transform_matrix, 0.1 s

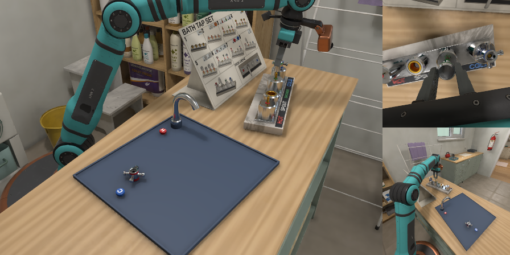R 844 33 154, -14 5 -99, 32 95 0, 30. Base. Camera 567 -1078 652, -2 82 -58, 100 2 -1
matrix: -0.938 0.317 -0.142 0.844 0.313 0.949 0.046 0.033 0.149 -0.001 -0.989 0.154; gripper: 0.030
base: 0.000 0.000 0.000

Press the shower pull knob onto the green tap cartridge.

matrix: -0.938 0.316 -0.143 0.844 0.313 0.949 0.046 0.032 0.150 -0.002 -0.989 0.137; gripper: 0.021
